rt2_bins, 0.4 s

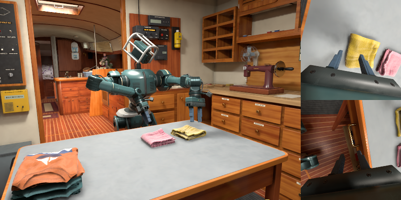R 363 -80 808, 49 17 -85, 87 1 50, 38. L 682 61 873, 25 -14 -96, 17 -97 18, 51. Base. Camera 1568 -624 1165, -89 42 -16, 43 90 -2

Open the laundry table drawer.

0 138 149 108 139 115 134 173 128 128 128 128 128 128 138 128 128 128
